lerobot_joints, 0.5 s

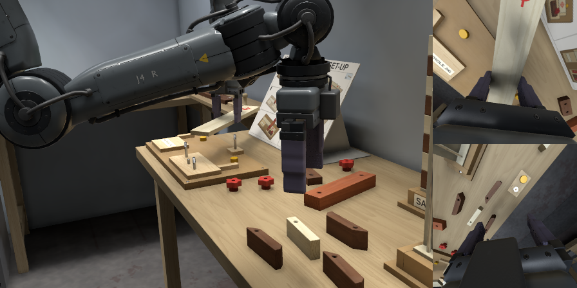R joints 12 -4 -27 97 6 -110 22, 451 -50 999, 0 0 -100, 0 -100 0, 94. L joints 8 103 -92 104 -8 -1 -3, 54 605 916, -3 -1 -100, 100 -5 -3, 56. Torso joints 756. Base. Camera 610 -675 1222, -41 87 -27, 91 41 -6
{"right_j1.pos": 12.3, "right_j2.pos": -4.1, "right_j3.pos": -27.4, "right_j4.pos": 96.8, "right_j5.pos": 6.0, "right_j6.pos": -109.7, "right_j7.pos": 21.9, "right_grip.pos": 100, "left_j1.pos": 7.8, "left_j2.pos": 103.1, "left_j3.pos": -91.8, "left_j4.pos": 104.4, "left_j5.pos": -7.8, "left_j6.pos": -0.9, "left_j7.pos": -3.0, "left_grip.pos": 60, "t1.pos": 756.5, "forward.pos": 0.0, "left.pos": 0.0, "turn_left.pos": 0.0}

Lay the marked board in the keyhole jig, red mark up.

{"right_j1.pos": 12.3, "right_j2.pos": -4.1, "right_j3.pos": -27.4, "right_j4.pos": 96.8, "right_j5.pos": 6.0, "right_j6.pos": -109.7, "right_j7.pos": 21.9, "right_grip.pos": 100, "left_j1.pos": 0.5, "left_j2.pos": 104.3, "left_j3.pos": -91.1, "left_j4.pos": 109.0, "left_j5.pos": -1.9, "left_j6.pos": -6.5, "left_j7.pos": -48.8, "left_grip.pos": 50, "t1.pos": 756.5, "forward.pos": 0.0, "left.pos": 0.2, "turn_left.pos": 0.0}
